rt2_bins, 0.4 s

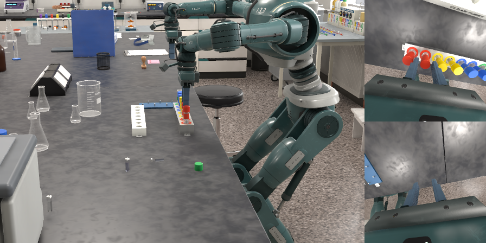R 400 -462 162, -1 0 -100, 0 -100 0, 33. L 400 121 98, 3 0 -100, 0 -100 0, 33. Base. Camera 601 2025 613, -10 -95 -29, -100 10 0

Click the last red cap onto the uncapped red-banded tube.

0 128 128 128 128 128 128 178 129 128 139 128 128 128 179 128 128 128
